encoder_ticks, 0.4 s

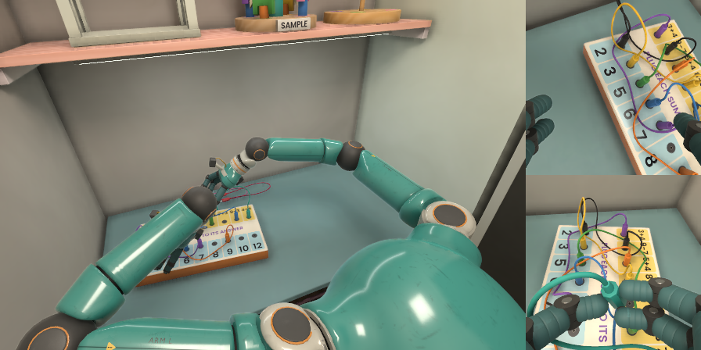R joints 126 39 -69 79 93 -50 86, 624 162 190, 30 70 -65, 94 -32 10, 6, tips 0 -13 130, 12 12 131, -12 8 129. L joints 119 96 -61 134 80 -97 -159, 493 307 175, 51 24 -83, 67 -72 21, 107, tips 0 63 146, 12 -62 147, -12 -61 147. Torso joints 300. Base. Camera -77 373 716, 72 -44 -54, -55 -84 -4
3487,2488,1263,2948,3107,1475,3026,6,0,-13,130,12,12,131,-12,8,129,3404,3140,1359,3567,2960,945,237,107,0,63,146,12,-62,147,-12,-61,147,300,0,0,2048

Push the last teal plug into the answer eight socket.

3411,2440,1302,2943,3137,1562,3211,2,0,-11,129,12,9,130,-12,8,129,3404,3140,1359,3568,2960,945,237,108,0,62,145,12,-62,147,-12,-62,147,300,0,0,2048
